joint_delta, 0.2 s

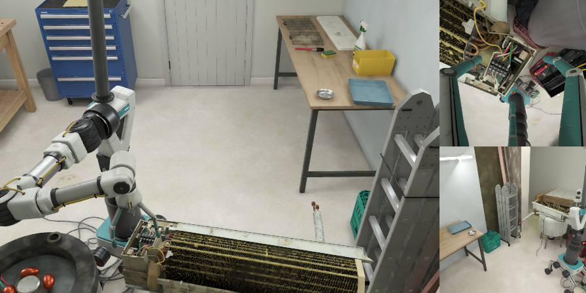R joints 111 91 -90 122 -84 102 23, 363 -384 163, 0 0 -100, -99 -15 0, 155, tips 0 -84 199, 73 42 200, -73 42 200. Torso joints 250. Base. Camera 988 -1132 1210, -30 75 -59, 93 37 0

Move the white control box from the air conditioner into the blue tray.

R469510479510473455500501t500500500i500500500m500500500
